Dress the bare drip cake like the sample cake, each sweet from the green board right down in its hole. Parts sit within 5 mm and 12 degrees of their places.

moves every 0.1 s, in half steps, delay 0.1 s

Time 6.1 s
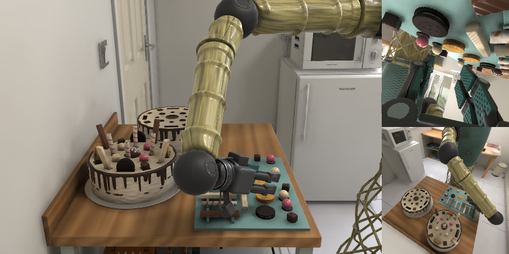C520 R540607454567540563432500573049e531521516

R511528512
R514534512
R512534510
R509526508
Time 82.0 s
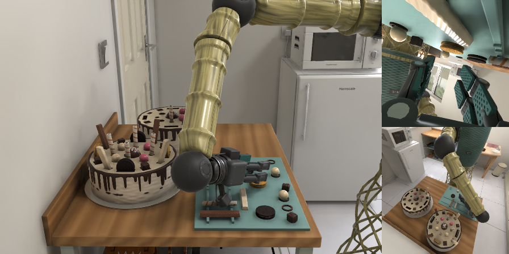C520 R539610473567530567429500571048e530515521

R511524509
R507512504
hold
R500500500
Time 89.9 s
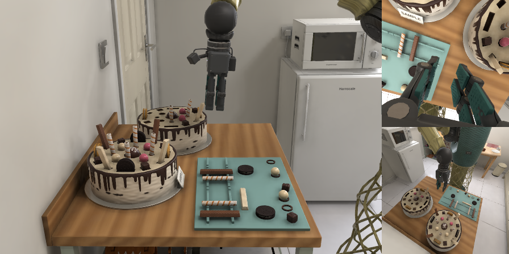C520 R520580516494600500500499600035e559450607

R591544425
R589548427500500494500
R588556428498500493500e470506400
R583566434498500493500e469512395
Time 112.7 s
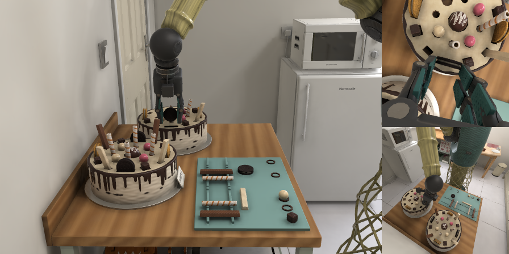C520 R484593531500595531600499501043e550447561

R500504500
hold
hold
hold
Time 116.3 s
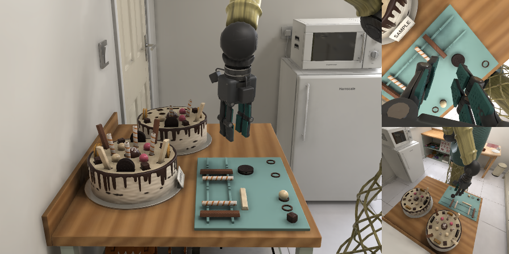C520 R530589483499599512588495547035e559438549

R579538417490480497500e497518436
R577544419490478497500e496522431
R571552427490478497500e497526429
R562558437489480498500
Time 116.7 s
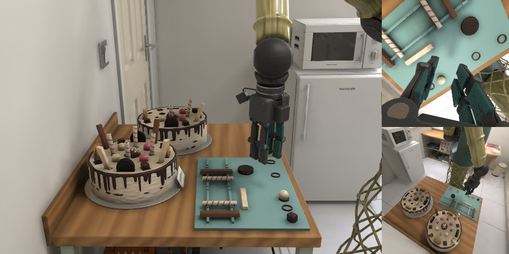C520 R547597466500600506579497561035e559441534

R543554456490484499500
R522542477
R508526491498496499500
hold
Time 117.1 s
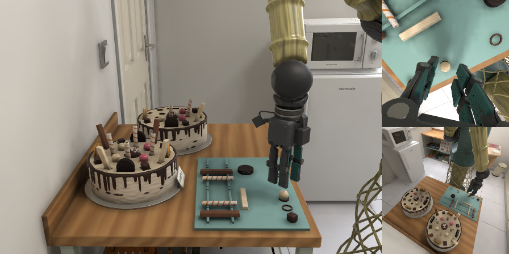C520 R555607458500600501573499568035e559447521

R500502500
hold
hold
R500516500499500502495
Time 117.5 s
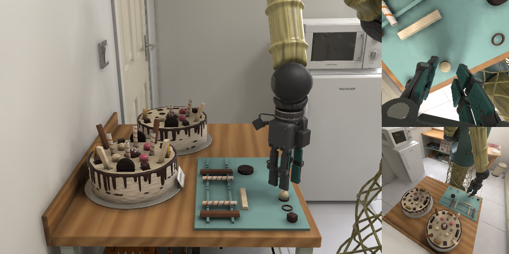C520 R555608458501600501573499568035e558448521

R500532500
R500538500e496520470
R500536500e495520472
R502526501e496514480
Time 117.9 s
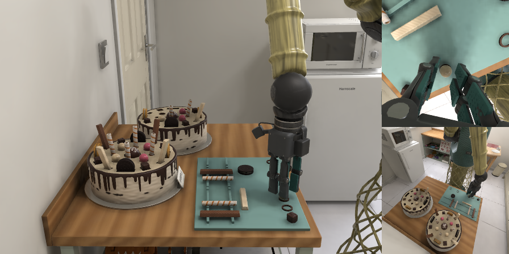C520 R555615458500600500573500568030e558451517

R502512501500502500487e501506490
Re503502497
R500500500500500500500
R500500500500500500496
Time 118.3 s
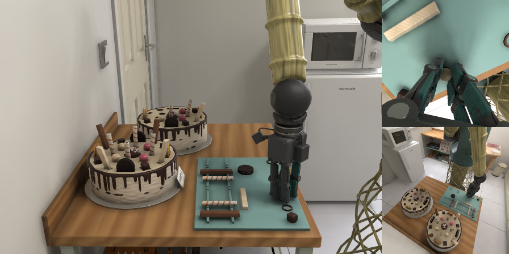C520 R555617458500600500573500568019e557453514

hold
R500500500
R500498500500500500496
R500486500500500500508e502490507
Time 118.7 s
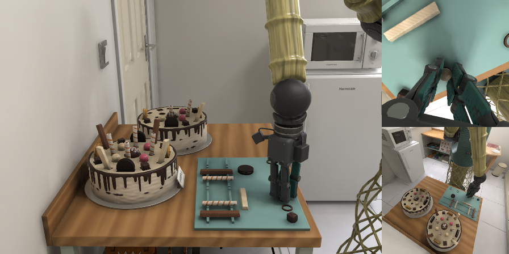C520 R555617458500600500573500568018e557453514

R497470503e503480521
R487448518500498500500e501470554
R473432538e497464587
R458428559e491464611
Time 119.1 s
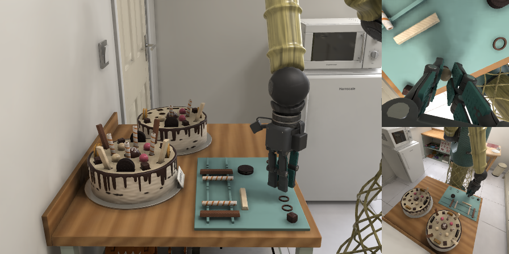C520 R553609461500600500573500568018e558449520

R446432575e490470623
R440442583e491478624
R437448586501498498500e494484621
R436454587
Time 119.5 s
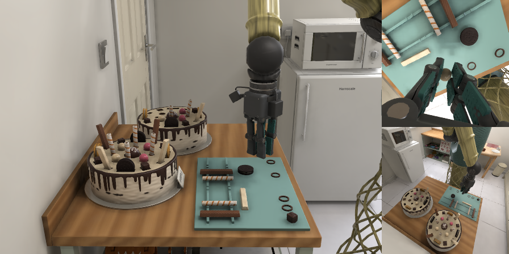C520 R541595477500600500573500569018e556442546

R436458590
R435464592e508500607
R432466592502498501500e512502600
R433470590e512508597
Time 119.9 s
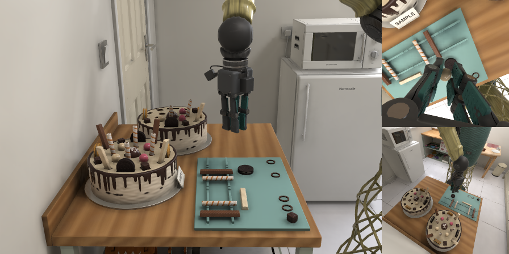C520 R527586497501600500572499569018e556441572

R431472593e511510594
R431476593e511514589
R431478593e512518584
R431484593e513522577
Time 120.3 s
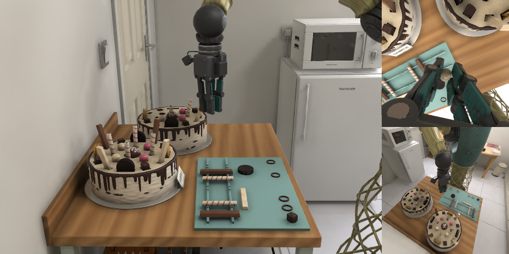C520 R512580517501600500571500570018e558444594

R429486595502498501500e513524571
R429490595e509526566
R429496595e506530561
R429504595e504534554
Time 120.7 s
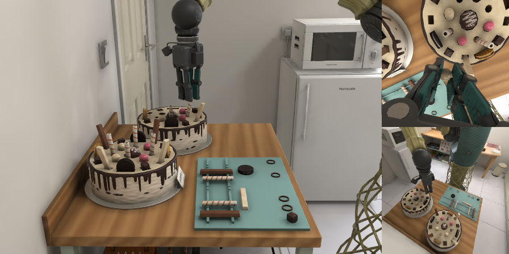C520 R497578538501600500571500571018e561450611

R431512593502498501500e501536548
R433524590e495540540
R436536587e488544532
R447554571e482546518
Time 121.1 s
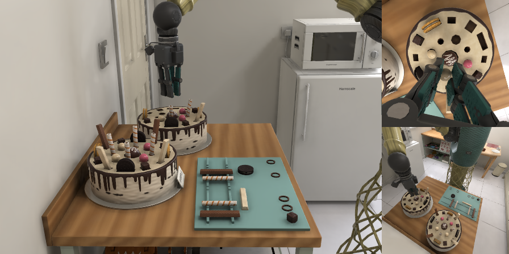C520 R482582559501600500570499571018e561458622

R463564550e477542509
R479554524e479532500
R492536506e487516497
R501516498
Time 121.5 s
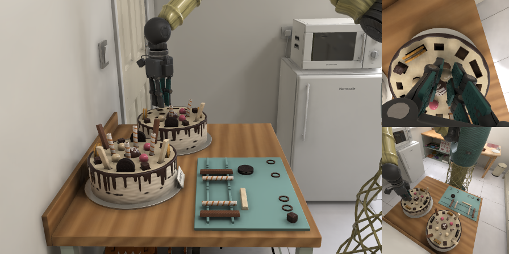C520 R475594569501600500570499571018e557467625

hold
hold
hold
R500508500
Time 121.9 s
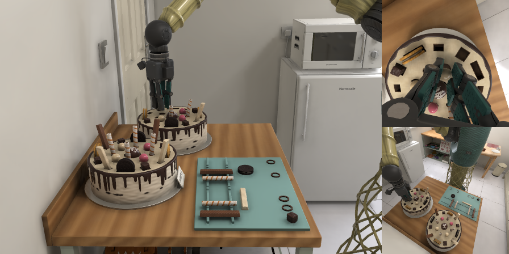C520 R475595569501600500570499571018e556468625

R501516498500498500500
R501518498
R501514498
R501510498
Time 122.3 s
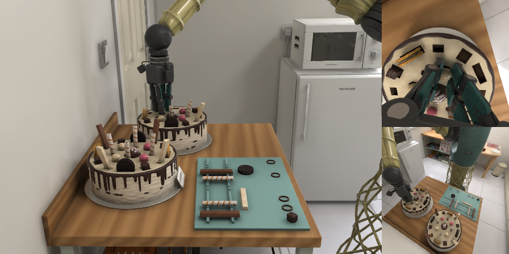C520 R475598569501600500570499572018e555470625

R501506498
hold
hold
hold
R501500498500500500511
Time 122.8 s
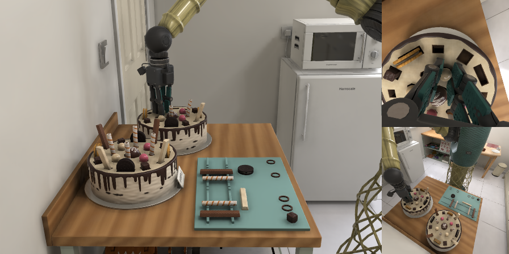C520 R475600569501600500570499572018e554470624

hold
hold
hold
R501490498
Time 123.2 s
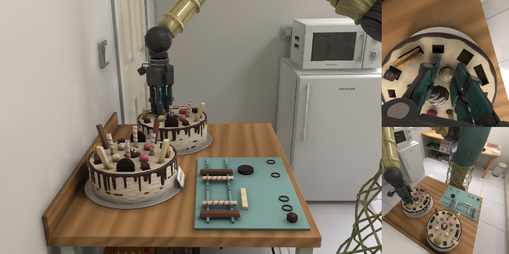C520 R475600568501600500570499572029e554470624

R501478498
R501458498
R501436498e522472505
R509428484500502500506e523462498
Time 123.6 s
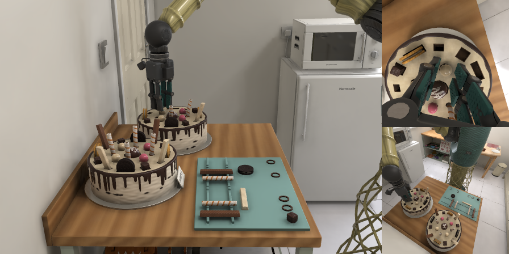C520 R475593568501600500570500572029e556469626

R523436461500504500500e519460487
R538450435500504500500
R551464412501504498500
R559474400501504498500e500456448
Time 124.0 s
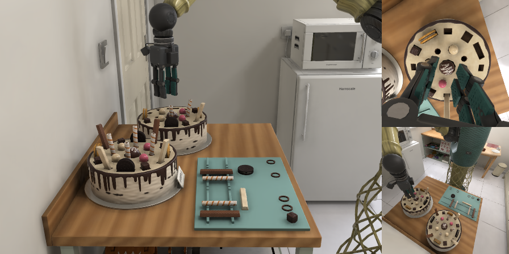C520 R481581558500600500571500570035e560460623

R562484397500504500500e495458441
R563488396500504500500e494462439
R563492396498504499500e494466434
R560496396498504499500
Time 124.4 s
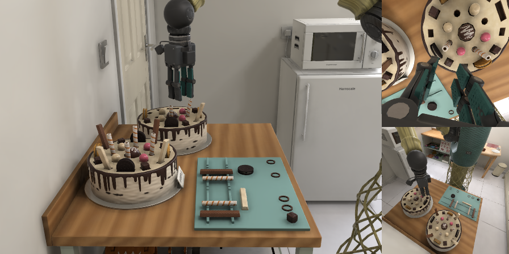C520 R495577536500600501573499568035e560451611

R560498396500504500500
R563502396498504499500e491474421
R563506396498504499500
R560508396
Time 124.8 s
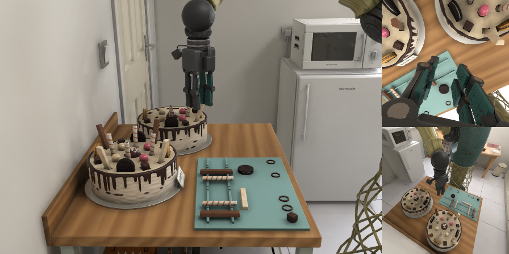C520 R508577514501600501576499565035e558444594

R560508396498502499500e495484411
R562512397498504499500
R563514396500504500500
R560516396499504502500e500492402
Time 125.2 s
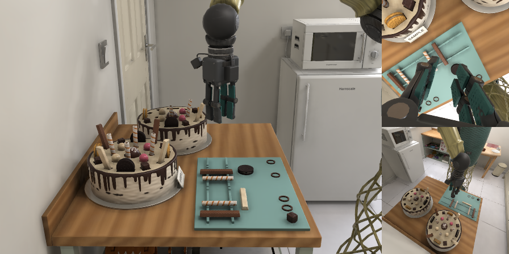C520 R521580491501600501577499563035e557440574

R560518399497504500500e502496399
R560522399498504499500e504502400
R560526399e504508398
R559530400498502499500e508512396
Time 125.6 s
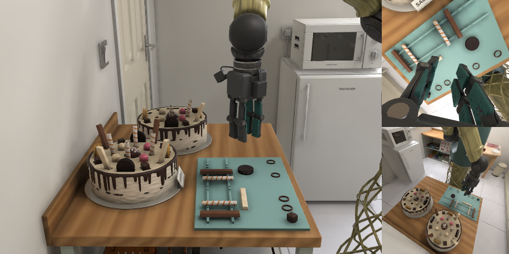C520 R534584469500600501579499561035e558439551

R558534399497504500500
R558542402497504500500
R555548408500504500500e512530394
R546558418500504500500e513534395
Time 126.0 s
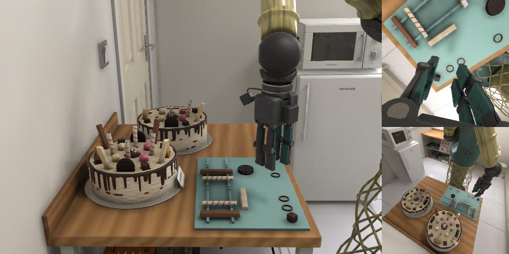C520 R547592447500600501581499559035e560443528

R539568433497504500500e510540408
R526562457e505538433
R511546481
R501526496
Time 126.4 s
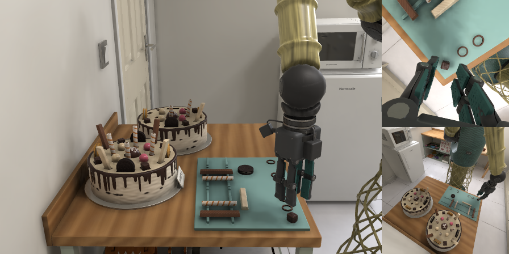C520 R555605435500600501582499557035e562451508

R500512500500500500500
hold
R500498500
hold
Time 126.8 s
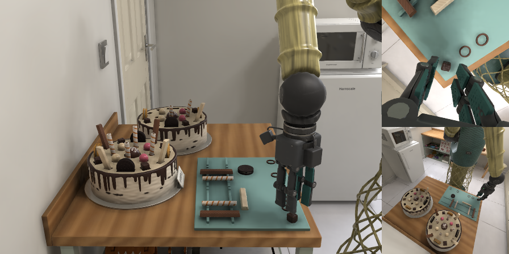C520 R555608434500600501582499557035e562453505

hold
hold
R499500502
hold
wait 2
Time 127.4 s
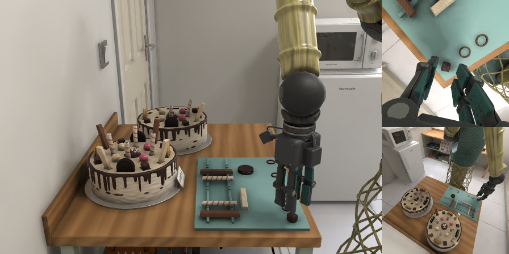C520 R555608435500600500582499557035e562453505

R500516500500502500491
R502530501
R500538500
R500536500
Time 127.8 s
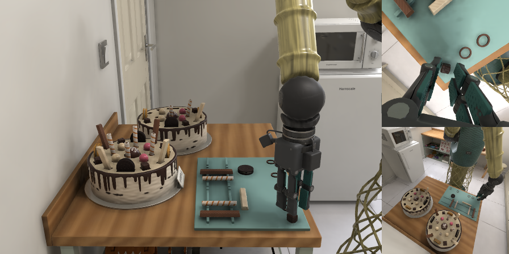C520 R555611435500600500582499557026e561455504

R502524501e484522497
R500512500500500500488e482516508
R500504500e489510507
Re497502503
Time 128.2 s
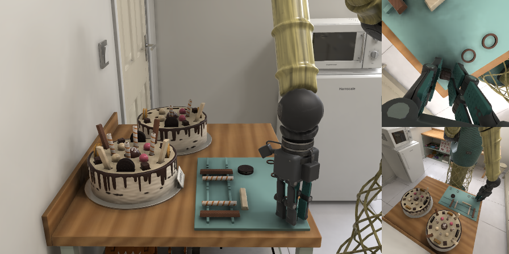C520 R554617435501600501583499556017e558460503

R501500498500500500495
hold
hold
R499498502
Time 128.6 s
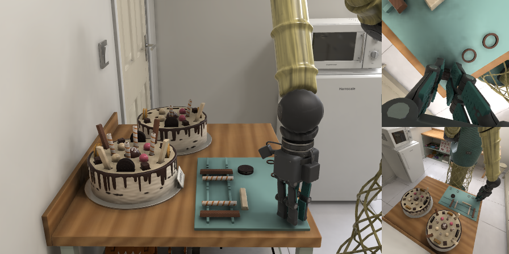C520 R555617435501600501582499557015e558460503

R500488503
R498472506
R486448522
R475434544500502500500
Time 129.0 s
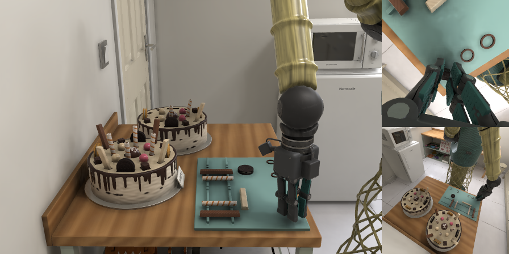C520 R554614435501600501583499557015e558458505

R463432568e494450590
R452438583e492456598
R447446592e490464607
R446454596500502500500e490472607
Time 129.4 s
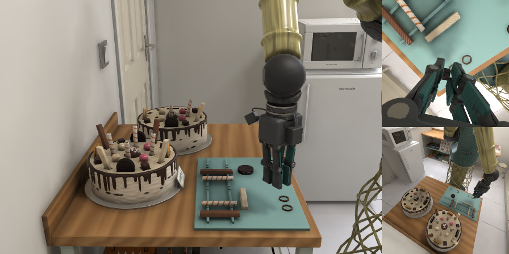C520 R547600449500600500583500556015e556448524

R445458598e491478608
R444462599e495482607
R444466599503502500500e497488605
R442468598e501492603
